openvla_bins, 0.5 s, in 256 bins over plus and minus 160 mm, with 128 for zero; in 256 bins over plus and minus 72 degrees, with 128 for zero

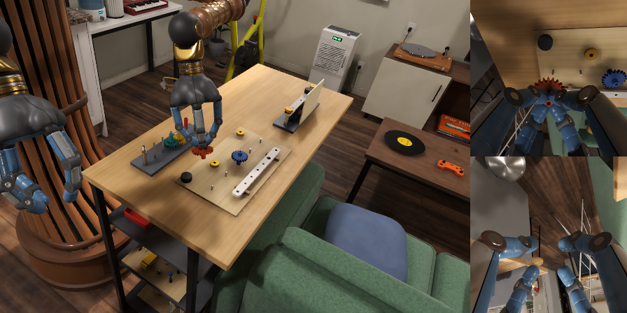R -321 69 575, 29 93 22, 90 -18 -40, 49, tips 0 -35 179, 34 0 179, 0 34 179, -34 0 179. L -93 -45 887, 9 91 40, -17 -38 91, 8, tips 0 14 178, 14 0 179, 0 -13 178, -13 1 179. Camera 703, 11 -76 -64

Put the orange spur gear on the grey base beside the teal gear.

128 129 128 128 128 128 64 128 128 128 128 128 128 128 128 128 128 128 128 86 89 146 125 135 127 0 128 128 128 127 129 127 128 128 128 127 127 127
